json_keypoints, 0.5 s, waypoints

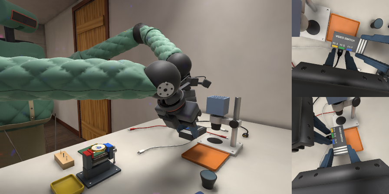R 922 350 913, -4 64 -76, 100 5 0, 43. L 883 405 910, 22 0 -98, 7 -100 2, 30. Camera 1168 -53 1090, -72 67 -16, 68 73 1
{"right": {"points": [926.1, 272.6, 1004.9, 890.2, 348.2, 913.3, 953.3, 351.6, 913.2]}, "left": {"points": [857.0, 405.9, 1027.4, 884.8, 380.6, 910.7, 881.2, 430.4, 909.8]}}

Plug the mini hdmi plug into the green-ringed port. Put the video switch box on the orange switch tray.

{"right": {"points": [926.1, 272.2, 1005.2, 895.2, 348.1, 913.7, 948.4, 351.0, 913.6]}, "left": {"points": [849.9, 405.9, 1067.5, 877.8, 380.4, 950.9, 874.2, 430.2, 949.9]}}
